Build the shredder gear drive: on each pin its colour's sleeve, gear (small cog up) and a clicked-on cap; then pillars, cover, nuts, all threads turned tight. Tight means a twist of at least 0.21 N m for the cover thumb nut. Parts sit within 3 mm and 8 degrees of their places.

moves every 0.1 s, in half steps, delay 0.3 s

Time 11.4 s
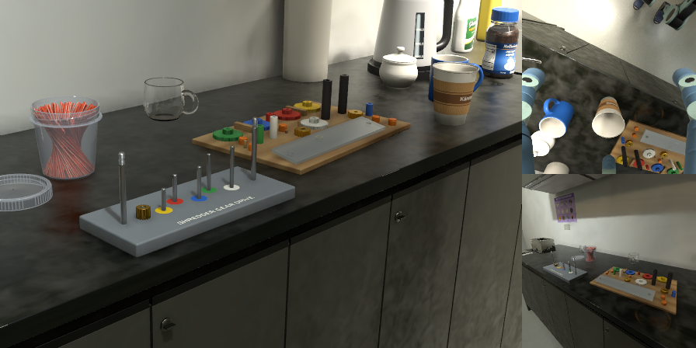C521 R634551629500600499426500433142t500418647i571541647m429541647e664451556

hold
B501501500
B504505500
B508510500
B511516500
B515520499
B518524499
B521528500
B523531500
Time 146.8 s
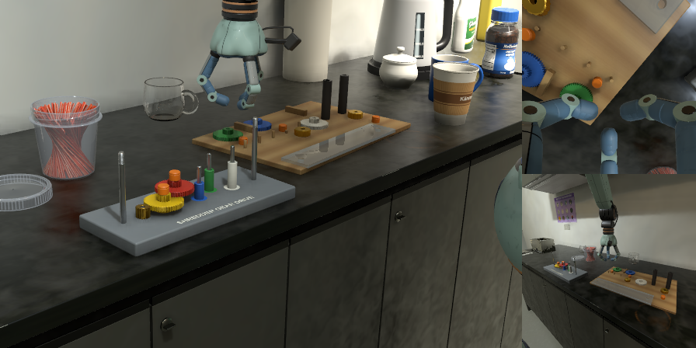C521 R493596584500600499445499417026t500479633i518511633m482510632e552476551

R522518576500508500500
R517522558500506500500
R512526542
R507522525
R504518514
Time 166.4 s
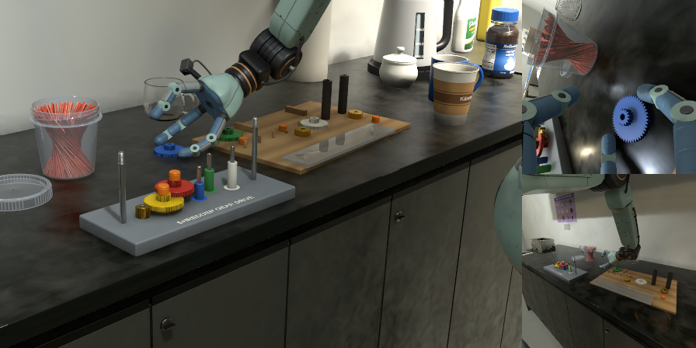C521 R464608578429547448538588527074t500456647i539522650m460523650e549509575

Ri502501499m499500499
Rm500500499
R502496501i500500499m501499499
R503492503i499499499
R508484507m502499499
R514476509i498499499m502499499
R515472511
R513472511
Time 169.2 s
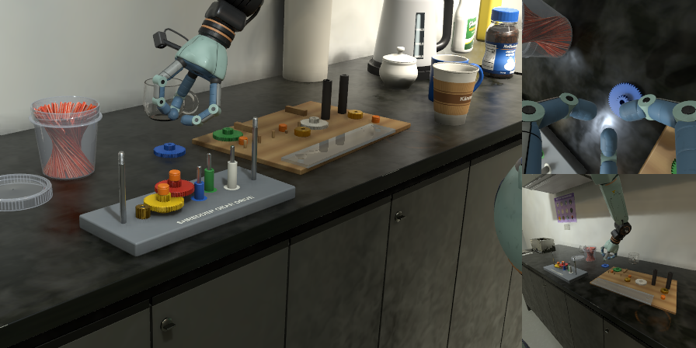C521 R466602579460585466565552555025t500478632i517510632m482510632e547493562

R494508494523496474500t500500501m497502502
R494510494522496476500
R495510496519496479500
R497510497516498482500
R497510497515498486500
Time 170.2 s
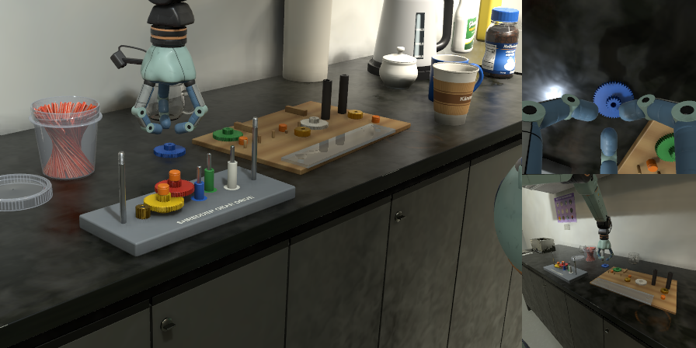C521 R464607577499600499572501570025t500479632i517510633m482511633e535501550

hold
R502506501
R503516503
R503524503
R503526503
R503522503
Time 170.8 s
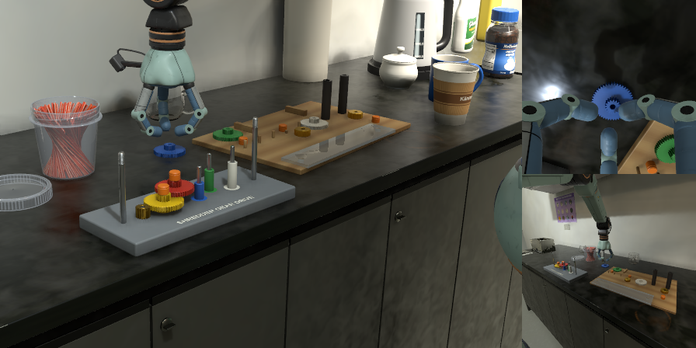C521 R464608577500600500571500570025t500479632i517510633m482511633e534502550

R501516503
R500510500
R500508500
hold
hold
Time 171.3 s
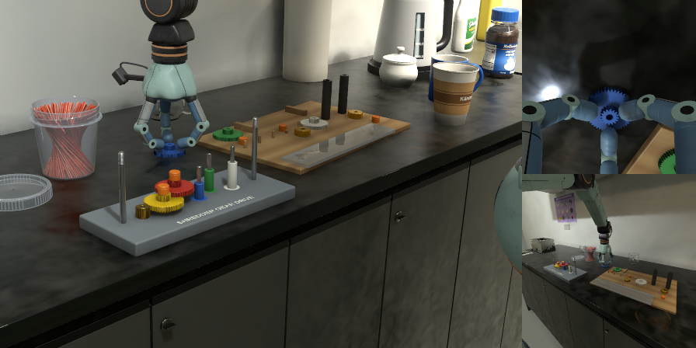C521 R464614578500600500571500570025t500479632i517510633m482511633e534506550

hold
Rt500506500i495497500m504497500
hold
Ri495497500m505497500
Rt500504500i495497500m505498500
Ri495497500m505498500
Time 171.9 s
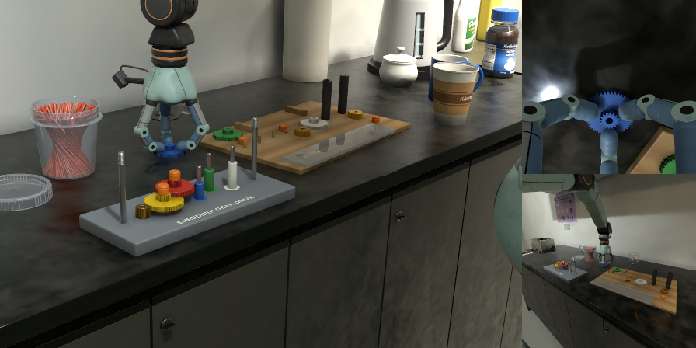C521 R464615578500600500571500570023t500480632i517510633m482510633e533506551

Rt500499500i499499499m501500499
Rt500501498i496498497m504498497
Rt500503497i494497495m506497495
Rm505497496
Ri495497496
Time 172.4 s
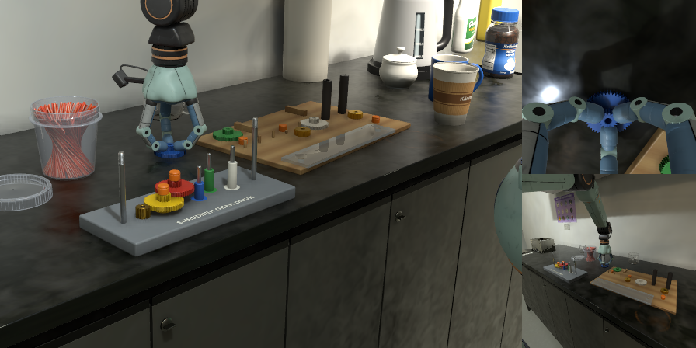C521 R464615578500600500571500570013t500485633i512507634m487507634e533506551

R500496500
R500488500
R501478496
R504466487500496500500
R507456471500492500500
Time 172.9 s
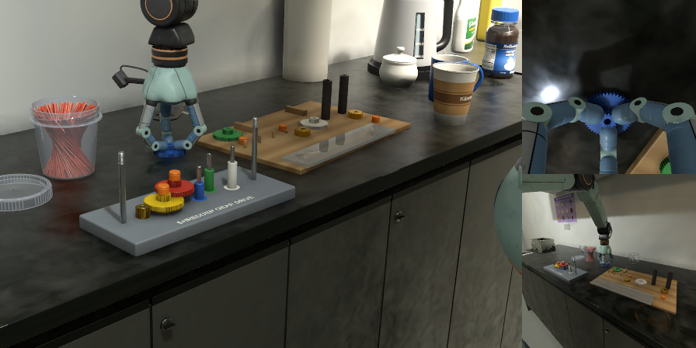C521 R464615578500600500571500570012t500485632i511506632m488507632e534506551

R511456451500486500500
R517458432501480498500
R523462421501474498500
R523466413500470500500
R524472411498470499500
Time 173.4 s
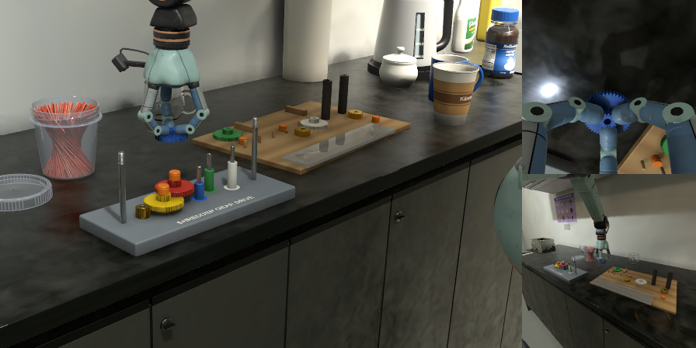C521 R466605572499600500567501574012t500485632i511506632m488507632e536496547

R524474411498468499500
R523476413498466499500
R524478411501468498500
R523480407501470498500
R522484412498474499500
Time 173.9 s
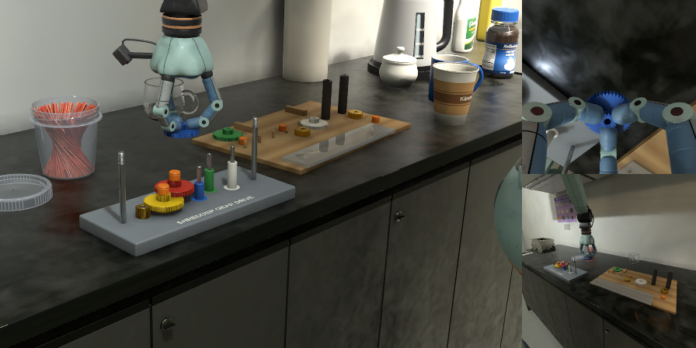C521 R472597548499600500544500590012t500485632i511506632m488506632e541481535

R521488421498478499500
R519492433498484499500
R516498444498490499500
R511506459
R505510477500498500500
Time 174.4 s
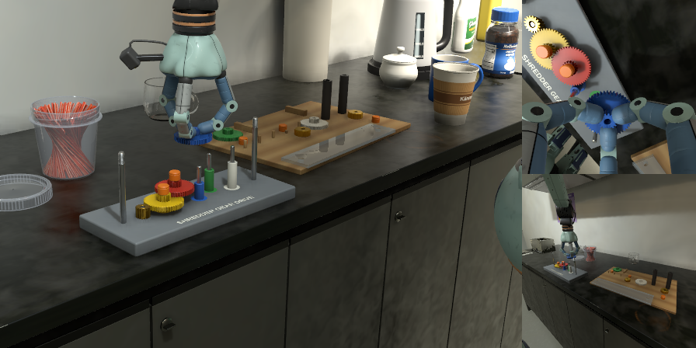C521 R479592525500600500518500598012t500485632i511506632m488506632e546472524

R502510488
hold
Ri496497498m504497498
hold
hold
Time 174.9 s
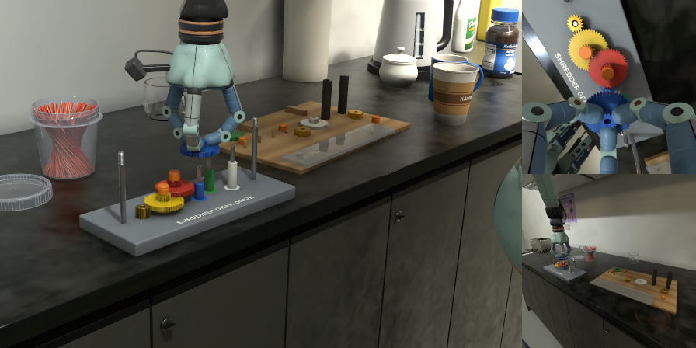C521 R481593515500600500513500599012t500485632i511506632m488506632e546471520

R500504500
R499510502
R499514502
R500516500
R500514500
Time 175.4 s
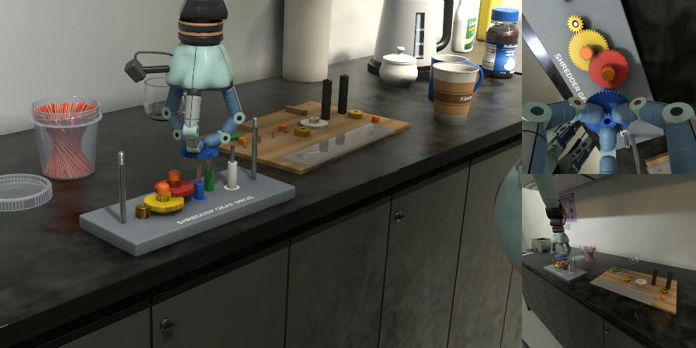C521 R481593515500600500513500599012t500485632i511506633m487506632e546471520

R500512500
R500512500
R500510500
R500510500
R500512500
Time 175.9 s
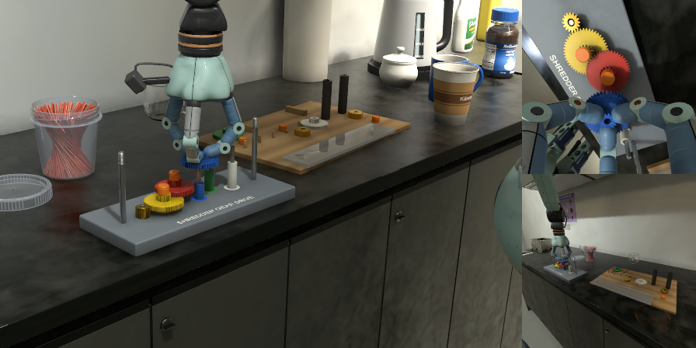C521 R481597515500600500513500599012t500485632i511506633m487506632e544473520

R500516500
R500518500
R500518500
R500516500
R500510500
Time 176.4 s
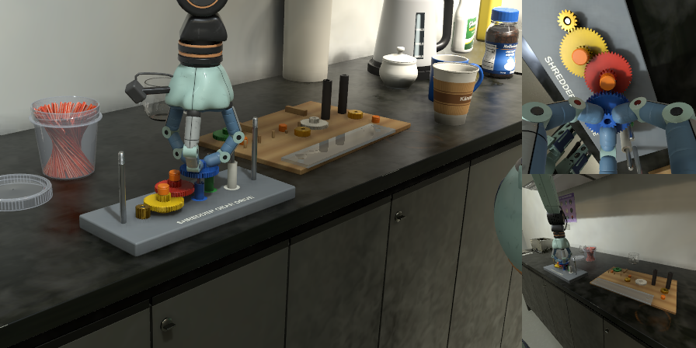C521 R481601515500600500513500599012t500485632i511506633m487506632e543475520

R500504500
R500502500
hold
hold
Rt500502499i498498498m502499499
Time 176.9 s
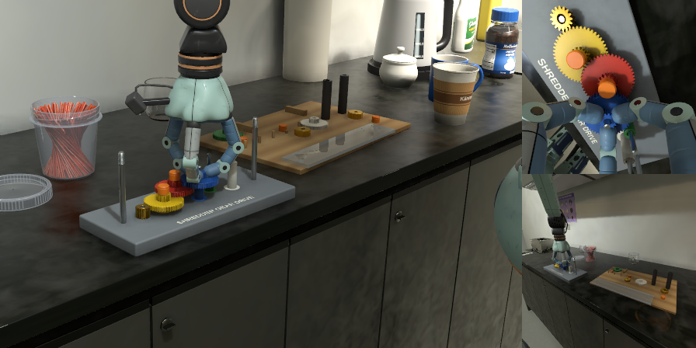C521 R481604515500600500513500599012t500485632i511506633m487506632e541477520

Rt500501500i499500500m501500500
Rt500498500i502501500m498501500
Rt500495500i504502500m496502500
hold
Rt500498500
Ri502501501
Ri502501501m498501501
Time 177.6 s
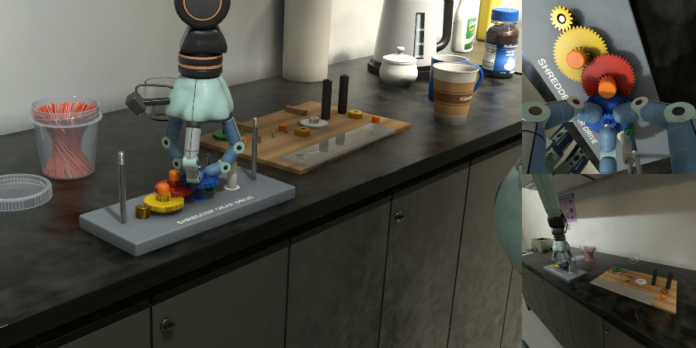C521 R481604515500600500513500599016t500483632i513507632m486507632e541477520

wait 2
R500494500i501501501
R500482500
R500466500i502501500m500501500
R501448503i501501500
R510436514500498500500
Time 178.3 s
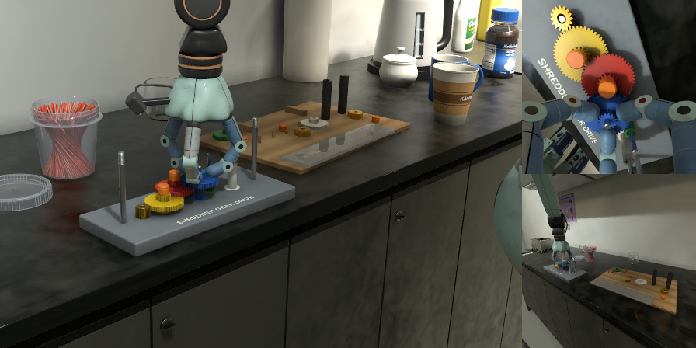C521 R481604515500600500513500599022t500481632i516508633m483509633e541477520

R523428533500494500500
R536434551501490498500
R549452570501488498500
R556474581501488498500
R561488586500486500500
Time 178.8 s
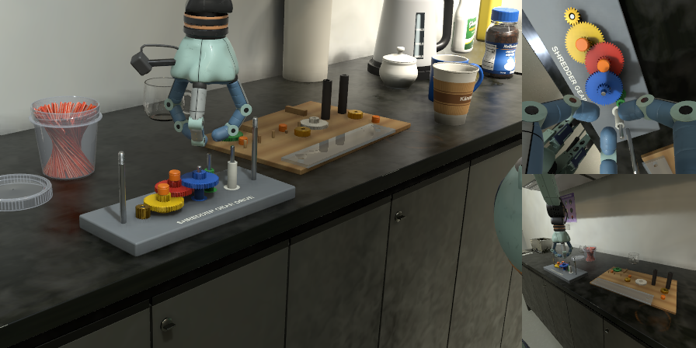C521 R484589518499600500511500599023t500481632i517509633m483509633e550468522

R561498586500484500500
R561506586501484498500
R559512584503482499500
R559516584503482499500
R561518586501482498500
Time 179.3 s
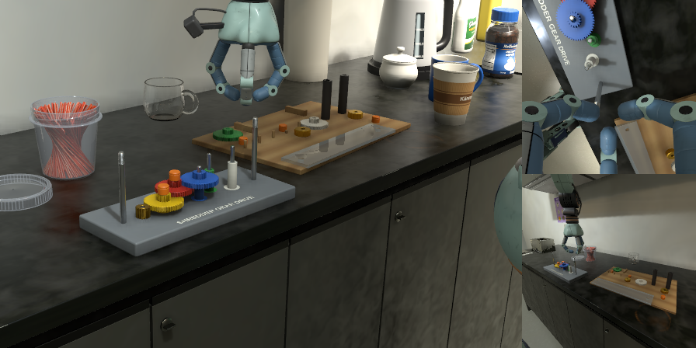C521 R499582540499600499498501600023t500481632i517509633m483509633e563459531

R561518586501482498500
R559520584502480501500
R560520582502480501500
R558520581503482499500
R559522586501482498500
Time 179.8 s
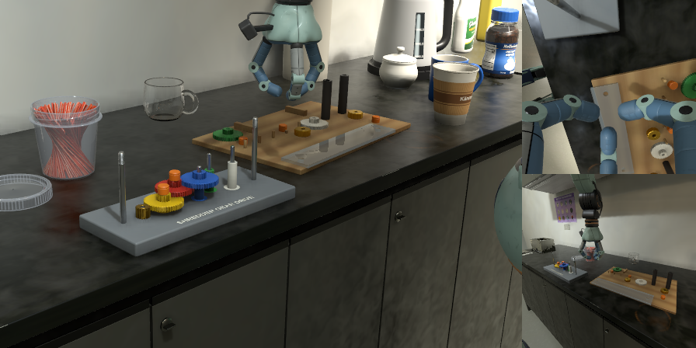C521 R515586564500600499481501598023t500481632i517509633m483509633e569458540

R557522585501482498500
R559522584503482499500
R559522584503482499500
R558522581502484501500
R559524584502486501500
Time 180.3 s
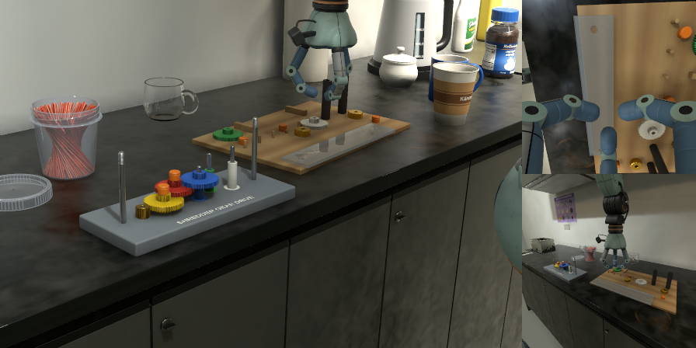C521 R532592587500600499464501593023t500481632i517509633m483509633e573461552

R559524584501488498500
R556524581501488498500
R551526571503490499500
R544526560503494499500
R532522546
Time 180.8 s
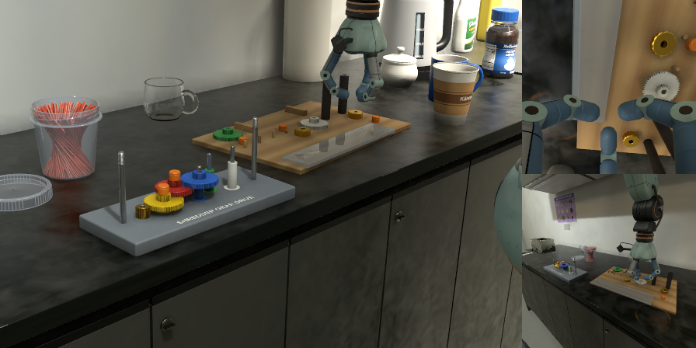C521 R548598610500600499451501587023t500481632i517509633m483509633e577467565

R523520534
R512518521
R507514511
hold
hold
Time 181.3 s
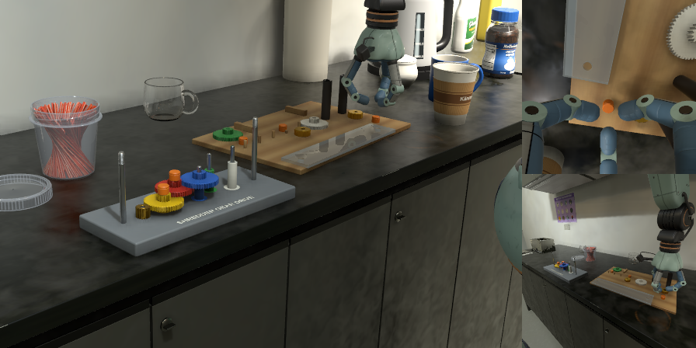C521 R559605625500600499447501585023t500481632i517509633m483509633e581474575

hold
hold
R500506500
R501514498
R501522498
R500524500
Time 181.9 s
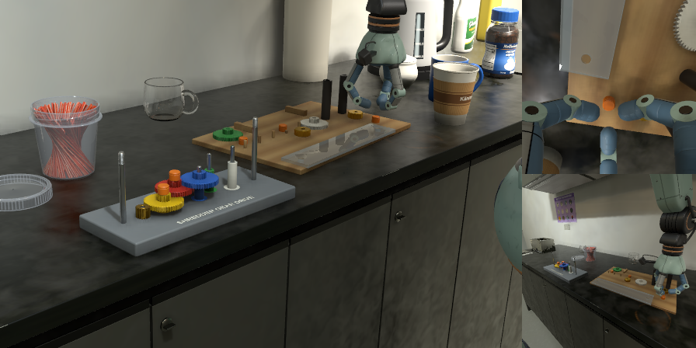C521 R559607626500600500447500585023t500481632i517509633m483509633e581475576

R500520500
R500516500
R500510500
R500506500
hold
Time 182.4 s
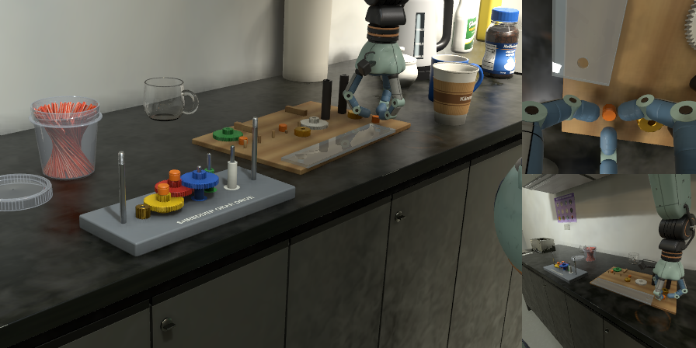C521 R560612626500600500447500585023t500481632i517509633m483509633e580478579

hold
hold
Rt500505501i495497500m505498500
hold
Rt500505500i495497499m505498500
Rt500504500i495497500m505497500
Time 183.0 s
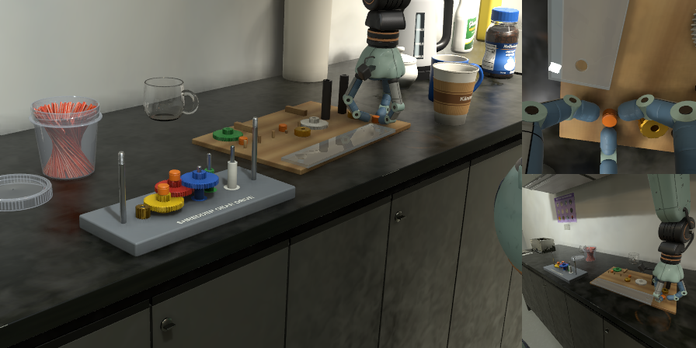C521 R560613626500600500447500585023t500481632i517509633m483509633e579479579

Rt500500499i498499499m501499499
Rt500502498i496498497m503498497
Rt500503497i494497495m505497495
hold
Rm505497497
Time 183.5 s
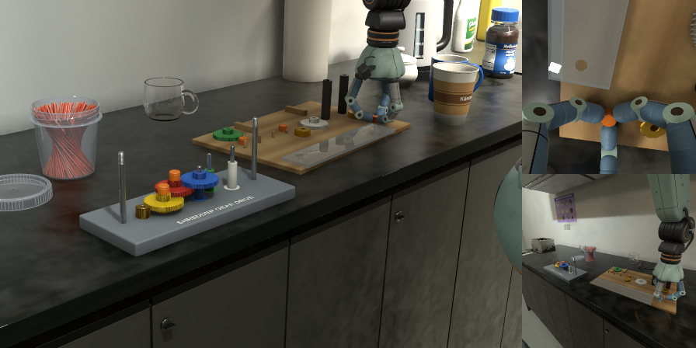C521 R560613626500600500447500585013t500485633i512506634m487507633e579479579

hold
R500496500
R500488500
R497476495
R492464487
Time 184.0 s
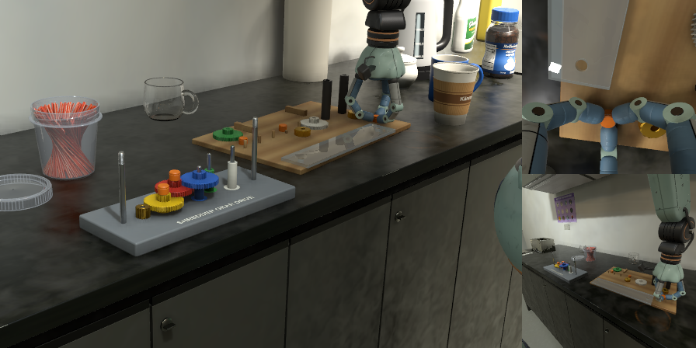C521 R560613626500600500447500585011t500486632i511506632m488507632e579479579

R481456473500502500500
R468452456500506500500
R455456437500510500500
R448462427498512499500
R444466419497512501500
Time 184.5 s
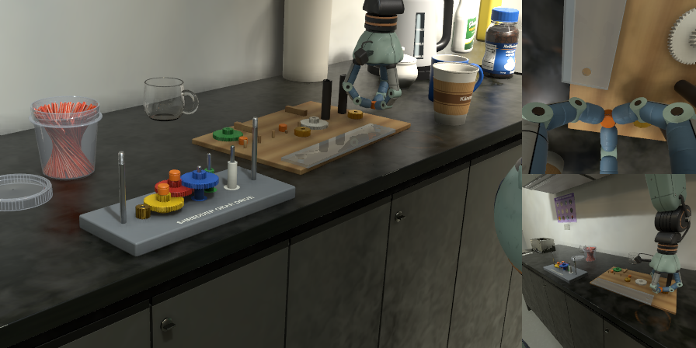C521 R557604622500600500448500585011t500486632i511506632m488507632e580474574

R443470417499514502500
R443476417500516500500
R441478416498516499500
R439480415497518501500
R439482414497518501500
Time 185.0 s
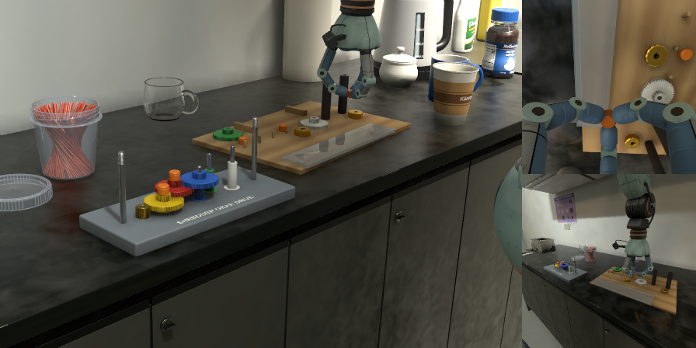C521 R542595601500600501458499591011t500486632i511506632m488507632e576464560

R443484417497518501500
R442484419499518502500
R441484416499520502500
R441484416498520499500
R439484415498518499500
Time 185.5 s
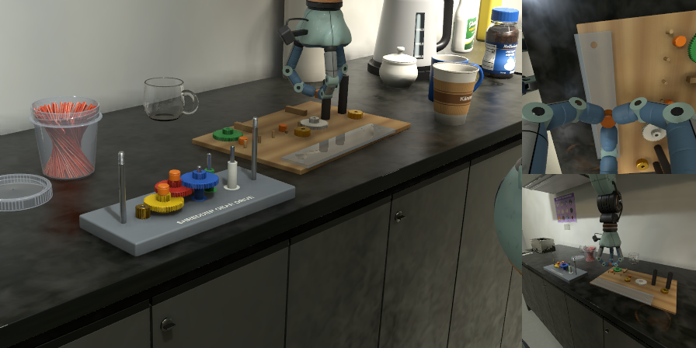C521 R526589578500600500474500597011t500486632i511506632m488507632e572459548

R439486415497518501500
R441486414497518501500
R441488416499518502500i496497497
R443492417499516502500
R439494415497516501500
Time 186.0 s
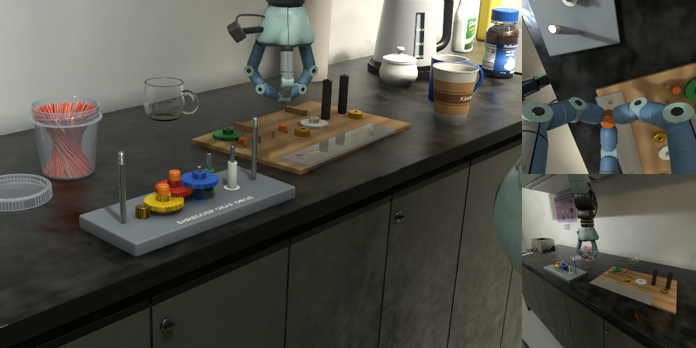C521 R509585554501600500492500600011t500486632i511506632m488507632e567458537

R439500415498514499500
R439506414498514499500
R444514419499512502500
R451524430499508502500
R463534446497506501500
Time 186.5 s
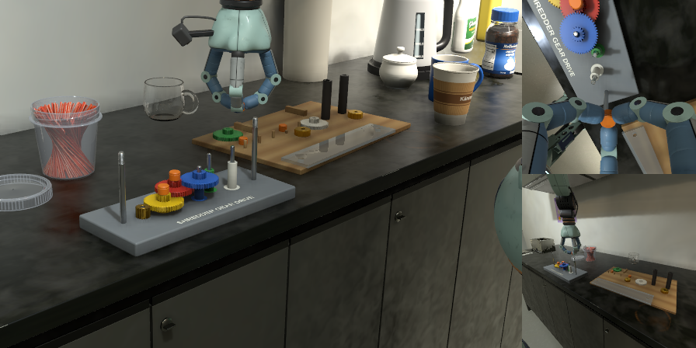C521 R493584531501600500507500600011t500486632i512506632m488507632e558462528

R474540464
R485536481
R492528491
R499518497
R500508500
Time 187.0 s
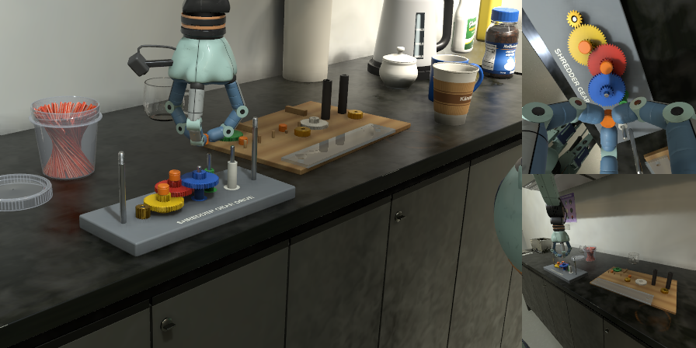C521 R482592515501600500513500599011t500486632i512506632m488507632e548470521

hold
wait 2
R500506500t500508495i490495493m510493493
R498512499t500514490i483490485m517489485
R497514501t500517487i478488480m521487480
R500514500
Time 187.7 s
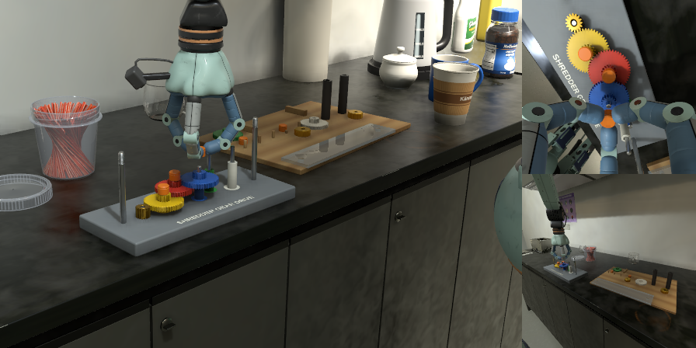C521 R482595515500600499513501599011t500486632i512506632m488507632e545472520

R500512500
R500512500
R500510500
R500510500
R500514500
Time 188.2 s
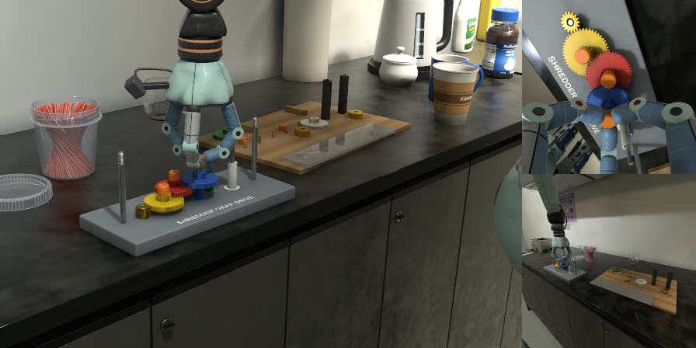C521 R481599515500600499513501599010t500487632i511505632m489507632e543474520

R500516500
R500518500
R500524500
R500528500
R500532500501500498500
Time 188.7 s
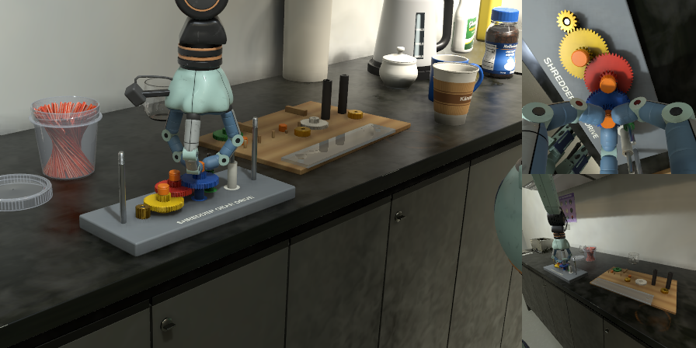C521 R481601515500600499513501599010t500487631i511505632m489507631e542476520

R500534500
hold
R500532500
hold
hold
